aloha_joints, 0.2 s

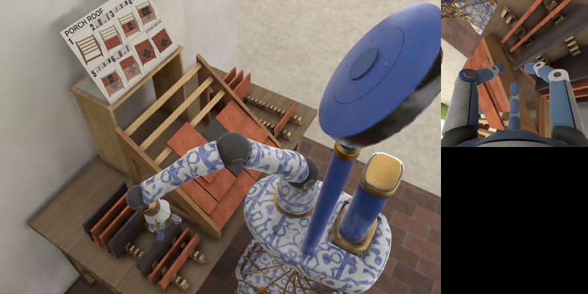R joints -53 41 -9 85 -4 70 32, 406 313 960, -7 -30 -95, 96 23 -14, 40, tips 0 -28 147, 24 14 147, -24 14 147. Torso joints 569. Base. Camera -111 764 2173, 34 -53 -78, -85 -53 -1
[-0.922, 0.720, -0.157, 1.482, -0.062, 1.214, 0.561, 0.28, 0.000, -0.028, 0.147, 0.024, 0.014, 0.147, -0.024, 0.014, 0.147, 0.569, 0.000, 0.000, 0.000]

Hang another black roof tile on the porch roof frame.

[-0.909, 0.735, -0.153, 1.468, -0.027, 1.167, 0.592, 0.28, 0.000, -0.028, 0.147, 0.025, 0.014, 0.146, -0.024, 0.014, 0.146, 0.569, 0.000, 0.000, 0.000]
